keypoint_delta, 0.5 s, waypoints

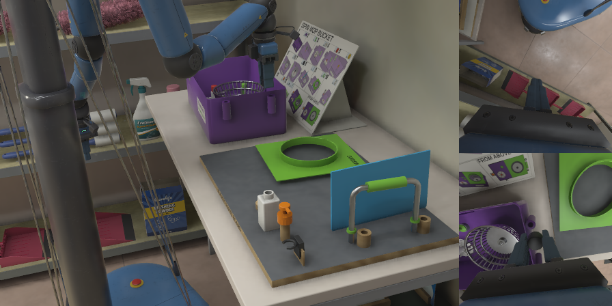R 80 499 1533, 2 100 1, 25 1 -97, 29. L -566 817 1767, 0 100 0, -82 0 -57, 0. Base. Camera 1487, -2 43 90, 100 6 0

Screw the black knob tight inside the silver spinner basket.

R437524595484500489510499511 L500500500 B500500500
